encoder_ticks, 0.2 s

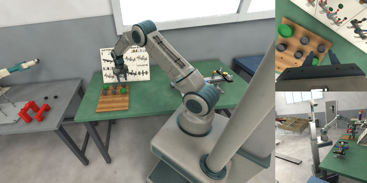R joints 4 49 -5 78 5 53 3, 669 -76 882, 0 -1 -100, -22 -98 1, 50. Torso joints 512. Base. Camera -33 451 1451, 56 -54 -63, -74 -66 -9
2091,2602,1988,2938,2100,2652,2078,50,512,0,0,2048

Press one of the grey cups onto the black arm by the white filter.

2091,2607,1988,2942,2100,2643,2078,50,512,0,0,2048
